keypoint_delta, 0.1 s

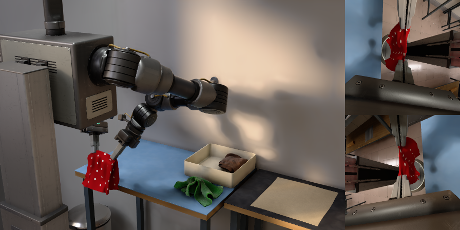R -235 691 1542, -60 80 -6, 38 35 86, 2. L -322 690 1600, 6 86 -51, -64 -36 -68, 2. Base. Camera 1640, 0 32 95, 100 1 0

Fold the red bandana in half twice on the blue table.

R503549506494492485495497493 L500549505495492488501497493 B500500500
